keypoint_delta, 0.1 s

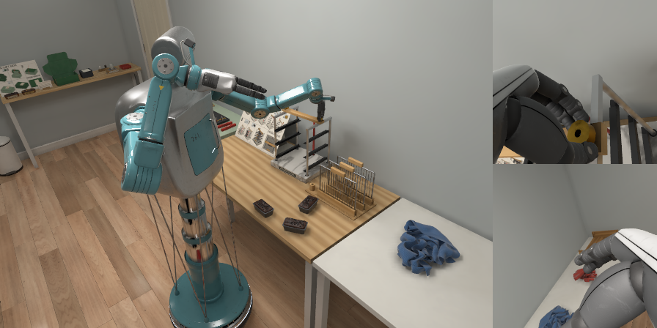R -24 322 922, 63 49 60, 69 -1 -72, 96, tips 15 -12 123, 21 106 124, 4 106 125. L 319 746 1618, 0 100 0, -32 0 -95, 22, tips 15 -28 124, 24 -64 125, 6 -65 125. Base. Camera 1871, -4 52 85, 100 8 0

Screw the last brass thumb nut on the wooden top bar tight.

R500500500 L500501501501500517500500483t503471489i498513495m499514494 B500500500
